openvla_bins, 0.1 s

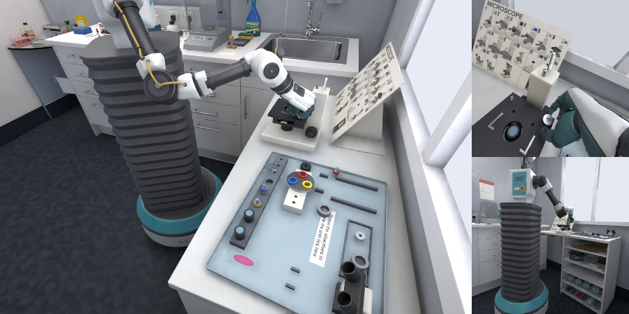R 216 -145 822, 12 52 85, 96 16 -24, 15, tips 15 26 124, 15 68 126, 7 43 70, -10 41 61, -22 41 54. Base. Camera 1382, -3 -76 -65

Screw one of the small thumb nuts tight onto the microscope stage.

129 129 128 127 105 108 40 128 128 128 128 128 128 128 128 128 128 128 129 128 128 128 128 128 128
